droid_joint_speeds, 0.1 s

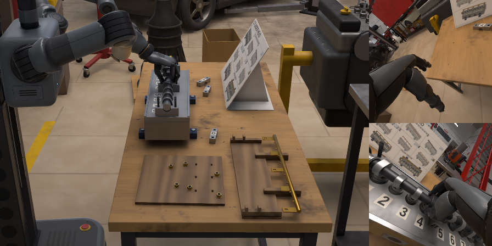R joints 111 37 -103 120 57 -78 120, 528 67 140, 16 -3 -99, 98 -11 16, 15, tips 17 29 123, 25 65 124, 6 57 124, -13 42 57. L joints 64 141 -86 117 -86 38 -148, 379 539 144, -1 0 -100, -83 -56 1, 96, tips 17 13 122, 29 -106 123, 6 -107 125, -18 -107 121. Torso joints 586. Base. Camera 416 -1727 865, 9 89 -45, 100 -9 0

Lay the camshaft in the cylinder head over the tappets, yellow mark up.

[0.00, 0.00, 0.00, 0.00, 0.00, 0.00, 0.00, 0.69, -0.040, -0.223, 0.049, 0.010, 0.104, 0.021, 0.000, 0.097, 0.028, -0.001, 0.010, -0.009, 0.00, 0.00, 0.00, 0.00, 0.00, 0.00, 0.00, 0.00, 0.000, 0.000, 0.000, 0.000, 0.000, 0.000, 0.000, 0.000, 0.000, 0.000, 0.000, 0.000, 0.000, 0.000, 0.000, 0.00]
